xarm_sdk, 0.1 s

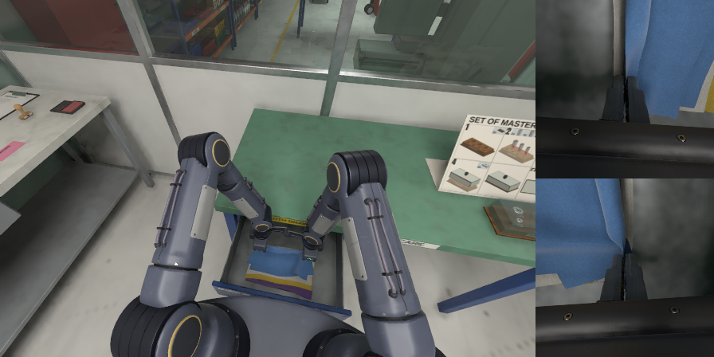R 415 -79 722, 8 0 -100, 100 1 8, 2. L 411 99 722, 0 0 -100, -100 0 0, 3. Base. Head 10 50. Camera 50 14 1586, 63 11 -77, 17 -98 0
right.set_servo_cartesian([415.0, -78.6, 722.4, 175.2, 0.0, 90.6])
right.set_gripper_position(17)
left.set_servo_cartesian([411.0, 98.6, 722.1, 179.9, 0.2, -90.2])
left.set_gripper_position(20)
base.move(0.0, 0.0, 0.0)
head.move(10.0, 50.0)

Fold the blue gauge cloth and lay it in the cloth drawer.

right.set_servo_cartesian([416.8, -78.9, 721.9, 174.3, 0.4, 90.5])
right.set_gripper_position(0)
left.set_servo_cartesian([411.0, 98.5, 721.4, 179.8, 0.2, -89.7])
left.set_gripper_position(0)
base.move(0.0, -0.1, 0.0)
